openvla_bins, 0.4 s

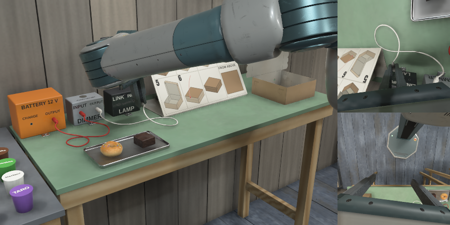R 407 -207 1029, 2 93 36, -90 17 -40, 128. L -99 -38 1364, 10 68 73, -75 53 -39, 12. Base. Camera 522, -2 -93 -36

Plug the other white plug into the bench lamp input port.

128 128 128 128 128 128 255 123 129 138 129 130 129 0 128 128 128
